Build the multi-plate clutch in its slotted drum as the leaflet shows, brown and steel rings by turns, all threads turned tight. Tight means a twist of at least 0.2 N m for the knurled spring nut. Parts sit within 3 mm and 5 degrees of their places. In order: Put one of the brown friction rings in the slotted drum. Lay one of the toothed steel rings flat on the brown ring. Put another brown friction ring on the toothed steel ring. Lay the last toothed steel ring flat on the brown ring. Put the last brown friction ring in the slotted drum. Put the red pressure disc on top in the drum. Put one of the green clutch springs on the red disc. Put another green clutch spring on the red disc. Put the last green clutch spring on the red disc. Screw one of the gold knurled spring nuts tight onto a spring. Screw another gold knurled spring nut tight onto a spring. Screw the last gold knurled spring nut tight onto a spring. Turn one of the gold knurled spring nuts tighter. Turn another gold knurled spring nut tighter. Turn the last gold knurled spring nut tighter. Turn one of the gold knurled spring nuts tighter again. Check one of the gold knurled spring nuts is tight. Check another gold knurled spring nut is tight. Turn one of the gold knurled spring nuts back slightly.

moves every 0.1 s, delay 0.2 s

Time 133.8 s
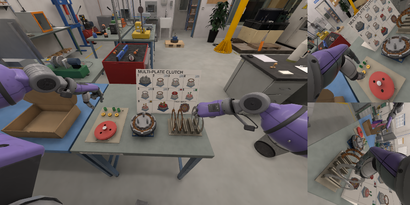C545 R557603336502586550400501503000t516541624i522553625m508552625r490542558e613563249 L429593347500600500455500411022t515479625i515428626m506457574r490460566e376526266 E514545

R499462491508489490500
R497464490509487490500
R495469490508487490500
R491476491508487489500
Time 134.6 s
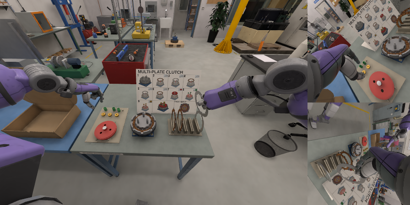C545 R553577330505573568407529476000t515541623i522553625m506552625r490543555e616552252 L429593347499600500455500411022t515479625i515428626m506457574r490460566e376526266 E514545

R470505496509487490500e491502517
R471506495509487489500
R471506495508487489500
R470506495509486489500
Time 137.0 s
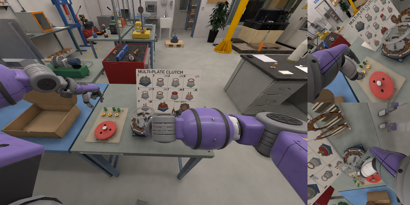C545 R491604332456525586510597477000t515541624i523553624m506552625r490543555e578563288 L429593347499600500455500411022t515479625i515428626m506457574r490460566e376527266 E514545

R500500500
hold
hold
hold
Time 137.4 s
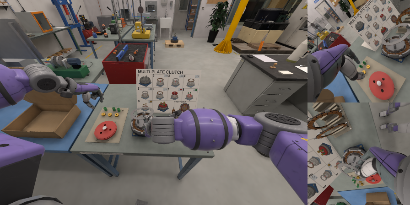C545 R490604332455525586511597478000t515541624i523553624m506552625r490543555e578564288 L429593347500600500455500411022t515479625i515428626m506457574r490460566e376527266 E514545

hold
R500502500501499499500
R500506501
R500512501501498499500
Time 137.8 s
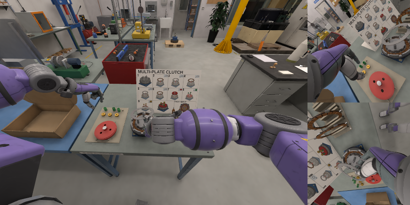C545 R490605332455525586511597478000t515541624i523553624m506552625r490543555e578564288 L429593347500600500455500411022t515479625i515428626m506457574r490460566e376527266 E514545

R500517501500497498500
R501521500500497498500
R501521500501497498500
R501521500
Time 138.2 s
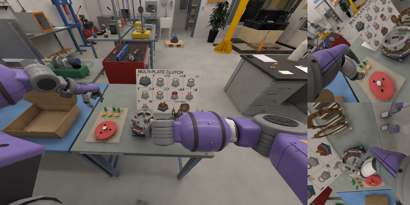C545 R490609332453525585514597479000t515541624i523553624m506552625r490543555e578565287 L429593347499600500455500411022t515479625i515428626m506457574r490460566e376527266 E514545

R500518501501499499500
R500514500
R500511500500499500500
R500508500
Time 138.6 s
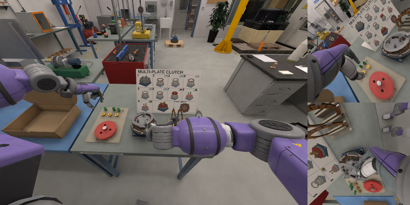C545 R490618333451525584517597480000t515541624i523553624m506552625r490543555e577568286 L429593347499600500455500411022t515479625i515428626m506457574r490460566e376527266 E514545

R501505500
R500502499
hold
hold
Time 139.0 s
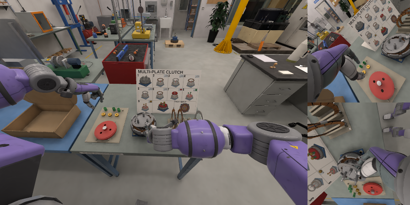C545 R490621333451525583517597480000t515541624i523553624m506552625r490543555e577570285 L429593347500600500455500411022t515479625i515428626m506457574r490460566e376527266 E514545

hold
Rt499491500i500499500m500499500
Rt500489499i500499500
Rt501490499i500501500
Rt501487499
